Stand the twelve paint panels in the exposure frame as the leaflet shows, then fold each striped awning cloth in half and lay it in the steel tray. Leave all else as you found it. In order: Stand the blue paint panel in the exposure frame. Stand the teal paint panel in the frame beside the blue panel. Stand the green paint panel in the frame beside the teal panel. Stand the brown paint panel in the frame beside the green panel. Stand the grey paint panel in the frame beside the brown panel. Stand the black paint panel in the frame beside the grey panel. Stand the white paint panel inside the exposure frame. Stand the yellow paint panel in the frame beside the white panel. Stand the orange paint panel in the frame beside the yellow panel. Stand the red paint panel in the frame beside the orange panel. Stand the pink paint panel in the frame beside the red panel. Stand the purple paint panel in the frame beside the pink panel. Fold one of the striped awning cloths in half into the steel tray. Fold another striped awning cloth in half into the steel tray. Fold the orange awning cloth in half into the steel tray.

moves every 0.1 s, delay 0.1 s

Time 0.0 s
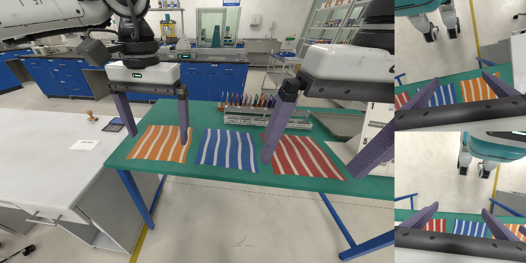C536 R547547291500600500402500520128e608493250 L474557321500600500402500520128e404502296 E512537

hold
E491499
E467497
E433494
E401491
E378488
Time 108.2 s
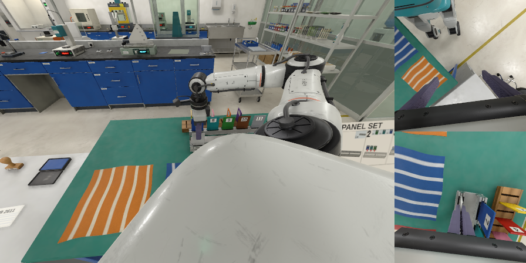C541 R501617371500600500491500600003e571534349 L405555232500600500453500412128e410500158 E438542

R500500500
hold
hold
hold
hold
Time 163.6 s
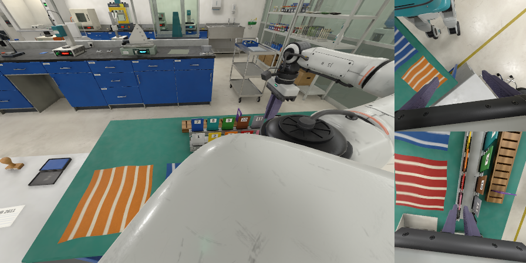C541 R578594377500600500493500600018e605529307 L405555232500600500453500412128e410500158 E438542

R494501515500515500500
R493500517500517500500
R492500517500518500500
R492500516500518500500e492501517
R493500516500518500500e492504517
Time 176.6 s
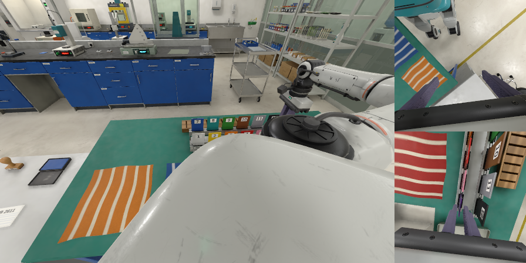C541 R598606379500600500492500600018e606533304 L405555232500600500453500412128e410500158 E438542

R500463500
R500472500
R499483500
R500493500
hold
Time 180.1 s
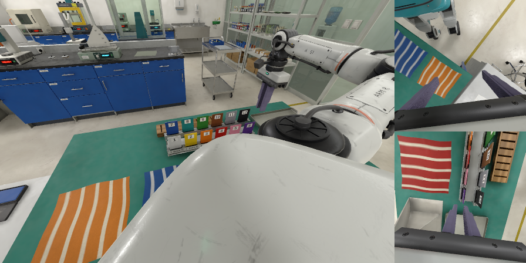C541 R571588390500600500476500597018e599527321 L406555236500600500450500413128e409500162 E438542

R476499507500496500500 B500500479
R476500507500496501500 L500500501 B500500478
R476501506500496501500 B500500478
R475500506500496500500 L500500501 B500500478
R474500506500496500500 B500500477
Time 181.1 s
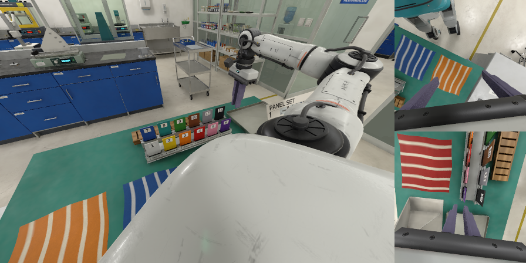C541 R543588397500600500460500592018e587530337 L406555237500600500450500414128e409499163 E438542

R472500504500495500500 B500500476
R471500503500495500500 L500500501 B500500475
R470500503500495500500 B500500475
R470500502500495501500 B500500475
R470501501500495501500 B500500475
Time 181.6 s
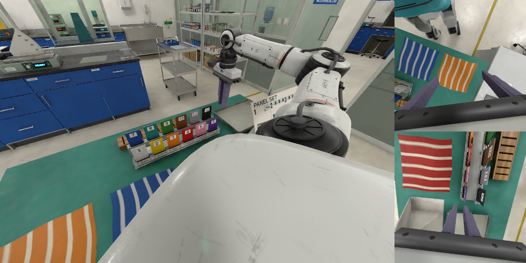C541 R527588399500600500452500588018e578532345 L406555237500600500450500414128e409499163 E438542

R470500501500495500500 B500500475
R470500501500495500500 B500500475
R470500500500495500500 B500500475
R470500499500495500500 B500500476
R469500499500495500500 B500500476
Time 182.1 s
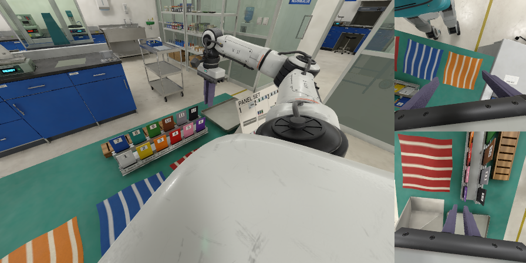C541 R511588400500600500444500583018e567535352 L406555237500600500450500414128e409499163 E438542

R470500498500496500500 B500500476
R471500498500496500500 B500500476
R471500497500495500500 B500500476
R471500497500495500500 B500500476
R471500496501495501500 B500500476
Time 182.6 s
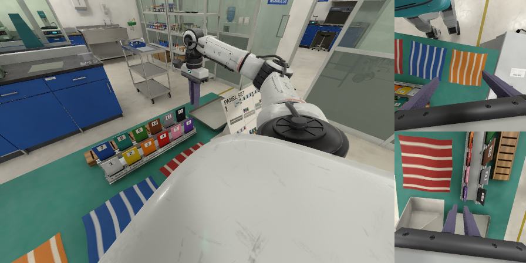C541 R494588398500600499437501577018e554539357 L406555237500600500450500414128e409499163 E438542

R472500496501495501500 L500500499 B500500477
R472500495500495500500 B500500478
R472500494500496500500 L500500499 B500500478
R473501494500496500500 B500500478
R474500494500496500500 L500500499 B500500478
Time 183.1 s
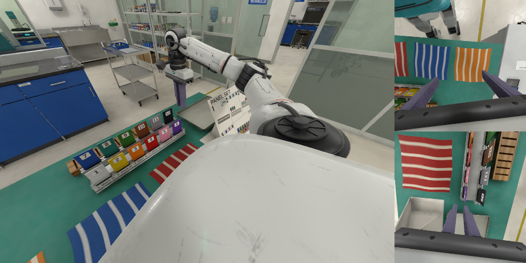C541 R479588396500600500430500571018e541541359 L406555237500600500450500414128e409499162 E438542

R475500494500496500500e480498501 L500500499500499500500 B500500479
R475500494500495500500 L499500499 B500500480
R475500493500495500500 L499500499 B500500481
R476501493500496500500 L500500499 B500500481
R477500493500497501500 L500500499 B500500481
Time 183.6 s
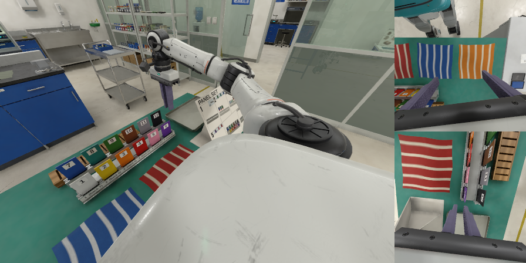C541 R465588392500600500424501565018e529541360 L406555236500600500450500413128e409500162 E438542

R478500493500497501500 L500500499 B500500482
R479500493500496500500 L500500499 B500500483
R480500493500496500500 L500500499 B500500484
R480500492500496500500 L500500499500499500500 B500500484
R481500492501497500500 L500500499 B500500485
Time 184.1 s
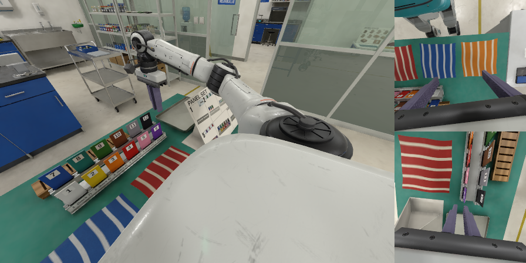C541 R453588388500600499420500560018e518541358 L406555236500600500450500413128e409500162 E438542

R483500493501497500500 L500500498 B500500486
R483500493500497500500 B500500487
R484500493500497500500 L500500499 B500500487
R485500494500497500500 L500500499 B500500488
R486500494500498501500 L500500499 B500500489
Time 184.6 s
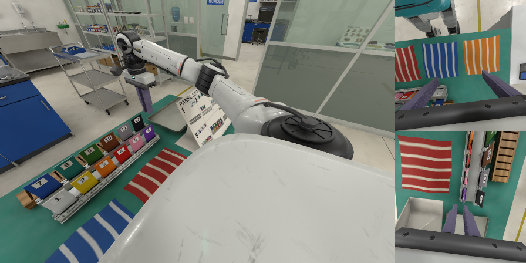C541 R443588384500600500416500555018e510541356 L406555235500600500451500413128e409500161 E438542

R487500494500498501500 L500500498500499500500 B500500490
R488500494500498500500 L500500498 B500500491
R489500494500498500500 L500500498 B500500492
R490500495500498500500 B500500493
R491500496500498500500 L499500499 B500500493
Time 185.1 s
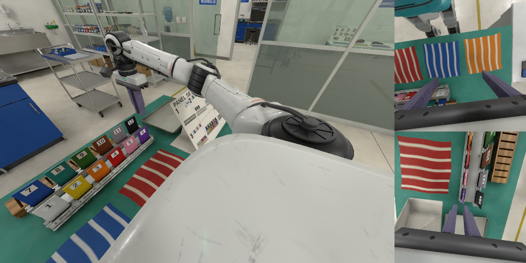C541 R436588381500600500414500551018e504540354 L406555234500600500452500412128e409500160 E438542

R492500496 L499500499 B500500494
R493500496500499500500 L500500498500499500500 B500500495
R493500497500499500500 L500500498 B500500497
R494500497 L500500498 B500500498
R496500498500499500500 L500500498 B500500498
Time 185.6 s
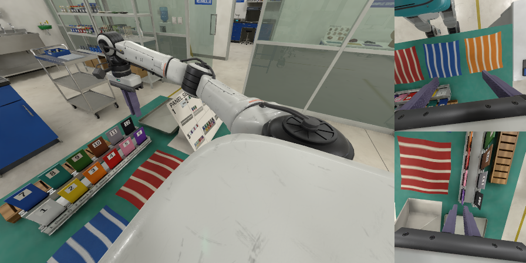C541 R432588379500600500413500549018e499540352 L405555233500600500453500412128e409500159 E438542

R497500499
R498500499 L500500499500499500500
R497500498 L499500498
hold
L500500500
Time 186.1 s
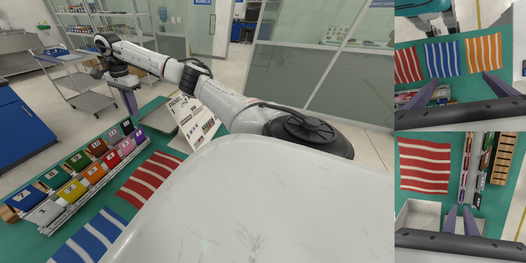C541 R430588378500600500412500548018e498539352 L405555232500600500453500411128e410500158 E438542

hold
hold
hold
hold
E512503
E538507
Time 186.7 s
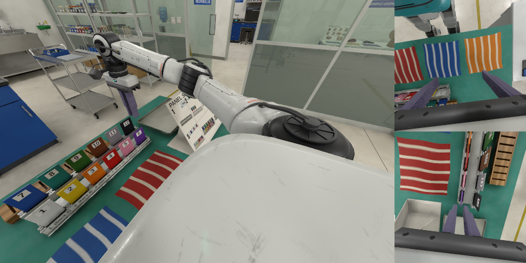C541 R430588378500600500412500548018e498539352 L405555232500600500453500412128e409500158 E438542

E571512
E598517
E608519
E598517
E569512
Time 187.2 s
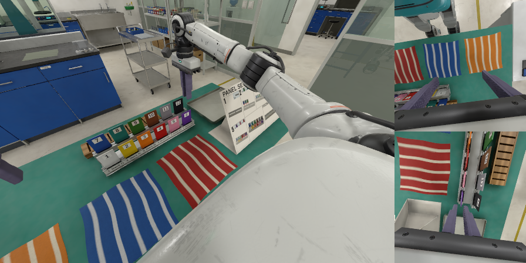C546 R497587394500600500440500580018e548538342 L414554272500600500421500439128e387499203 E463546

hold
hold
hold
hold
hold
hold
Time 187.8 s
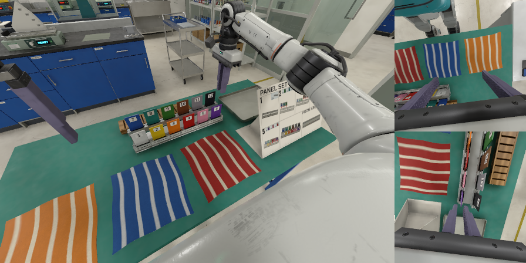C547 R526586393500600500456500590018e567537332 L423553287500600500411500454128e384499224 E473548

R500500499500500500528 L501500500500499500460
R499499496500499500500 L504502502500496500460
R497499493 L508504504500492500460
R496499490500498500500 L512507506500487500460
R496498487500497500500 L514508507500484500460
R496498486 L515509508500483500460
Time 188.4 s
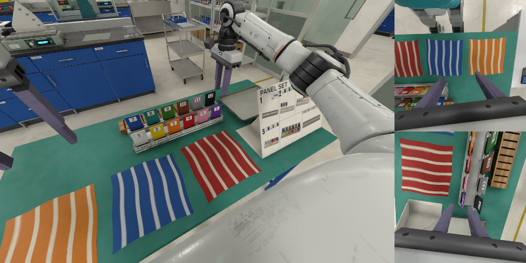C547 R525586389500600500453500588046e569538332 L427556289500600500419500441088e386498227 E473548

R495498486500498500500 L515509508500483500460
R495498486500497500500 L516509508500483500475
R495498486499497500500e508495498 L516508508500483500500e510493510
R495498486499497500500e507493499 L515508508501483500500e510493509
R495497486500497500500e507494498 L515508508501483500500e509495509
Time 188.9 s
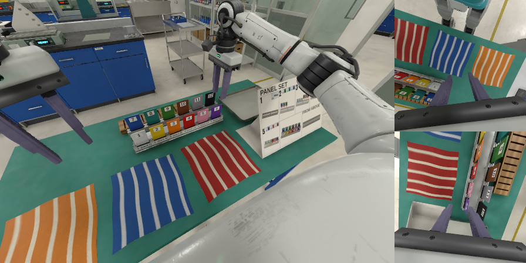C547 R522585381500600500449500586046e574538331 L436560294500600499443499418048e390495233 E473548

R494497486500498500500e507494498 L515508508500484500500e510496510
R495498486499498500500e506496498 L515508508500484499500e510496511
R495498486499497500500 L516508508501483499500
R495498486500497500500 L516508508501483500500
R495498486500497500500 L515508508500483500500
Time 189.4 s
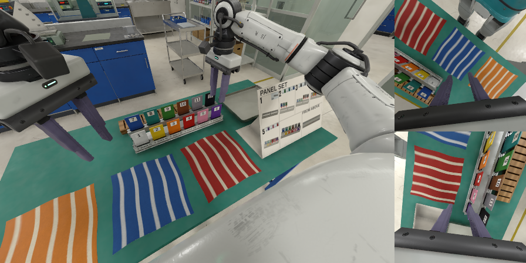C547 R519584374500600500445500583046e577536330 L444565298500600500472500404046e396493239 E473548

R495498486e505497499 L515508508500483500500
R495498486499498500500e504493498 L515509508500483500500
R495497486500497500500e504495499 L515509508501484500500
R495498487500497501500e503497499 L515508508501484500500
R495498486499497501500 L515508508500483500500
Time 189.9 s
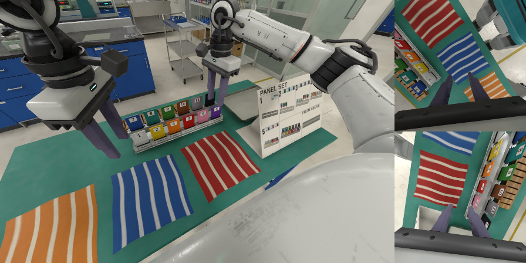C547 R517583366500600501441500580046e579535329 L452570303500600500503500400046e403492246 E473548

R495498486499497500500 L516508508500483500500
R495498486500498500500 L516508508501483499500
R495498486500498500500 L515509507501483499500
R495498486500497500500e502495499 L515509507500483500500
R495498486500497500500e502491499 L515508508500483500500e519497509
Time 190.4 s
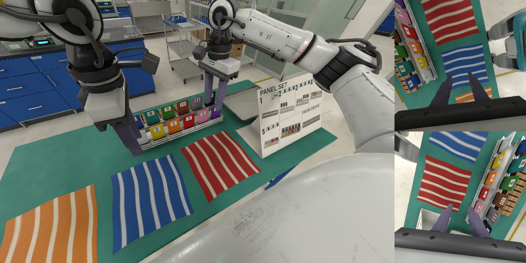C547 R514581358500600500437500578046e581534329 L461575307500600500536500407046e411491252 E473548

R495498487500498500500e502493499 L516508508500484500500
R495498486499497500500 L515508508501484500500
R495498486499497500500 L515508508501484500500
R496498489500498500500 L511507507500487500500
R497498492 L508505504500491500500
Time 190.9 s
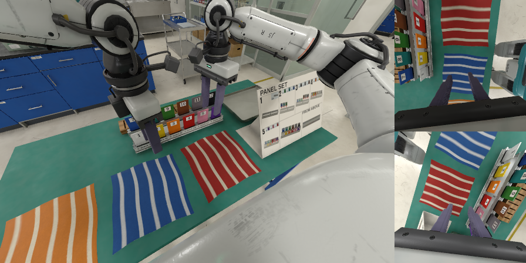C547 R511580350500600500433500574046e581531329 L469579311500600500563500422046e421490257 E473548

L505502502500495500500
hold
hold
hold
B500500495
B500500482
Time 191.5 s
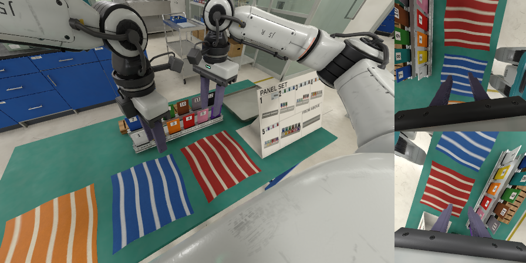C547 R511580349500600500433500574046e581531329 L471580312499600500568500426046e423491259 E473548

B500500464
R502500500 L502500500 B500500450
B500500443
R501500500 B500500444
B500500453
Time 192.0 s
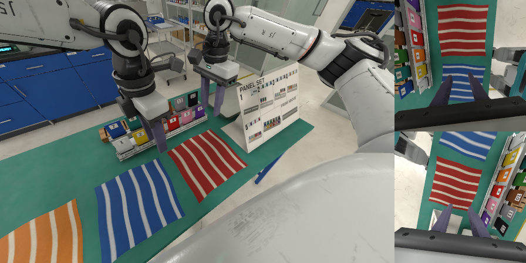C547 R511580349500600500433500574046e581531329 L471580312500600500568500426046e423490259 E473548

B500500468
B500500487
R498500499 L498500500
hold
R499500500
